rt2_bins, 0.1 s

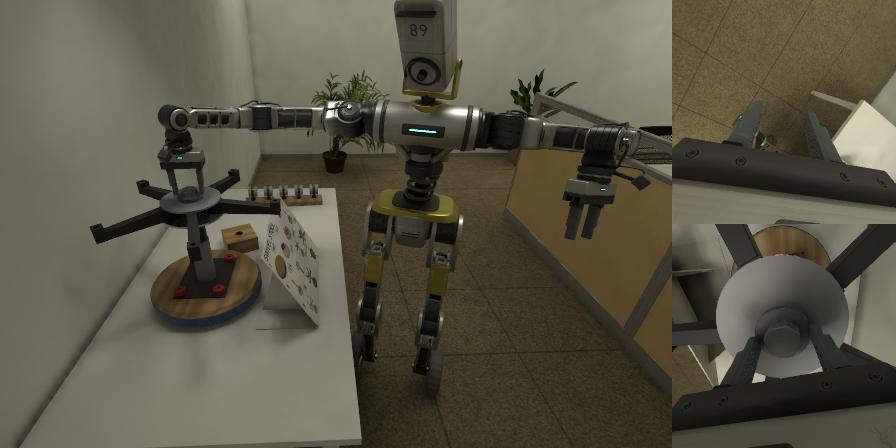R 352 -632 384, 0 -1 -100, 41 -91 1, 62. L 320 389 405, 29 0 -96, 63 -75 19, 52. Base. Camera 1157 56 839, -83 -24 -51, -29 96 1

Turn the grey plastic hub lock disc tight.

0 127 128 138 128 128 127 110 128 128 128 128 128 128 135 128 128 128
